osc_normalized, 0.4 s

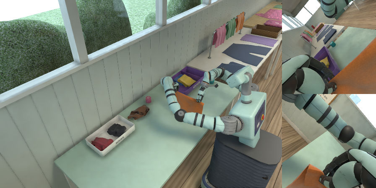R 383 72 244, 0 16 -99, 3 99 16, 0, tips 17 35 103, 18 49 104, 4 47 103. L 599 73 244, 0 -17 -99, -1 99 -17, 1, tips 13 -36 102, 18 -50 104, 3 -49 104. Base. Camera -123 1302 1267, 54 -60 -59, -76 -64 -5

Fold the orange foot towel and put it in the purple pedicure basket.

[0.002, 0.235, -0.131, -0.076, -0.006, -0.001, 1.00, 0.000, 0.000, 0.000, 0.000, 0.000, 0.000, 0.000, 0.000, 0.000, -0.002, 0.234, -0.130, 0.048, -0.002, -0.011, 1.00, 0.000, 0.000, 0.000, 0.000, 0.000, 0.000, 0.000, 0.000, 0.000, 0.000, 0.000, 0.000]
